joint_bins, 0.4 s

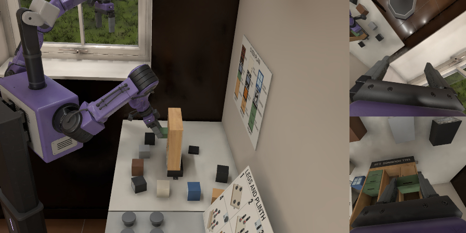R joints 133 25 33 116 -78 -68 141, 515 -217 152, 38 -32 -87, 65 76 0, 55. L joints 153 3 18 44 44 -143 67, 526 203 565, 0 0 -100, 0 100 0, 94. Torso joints 829. Base. Camera -461 -1190 1069, 64 57 -51, 69 -72 5

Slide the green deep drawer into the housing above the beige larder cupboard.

123 130 129 118 131 125 123 123 129 129 128 130 127 130 126 255 128 128 128 128
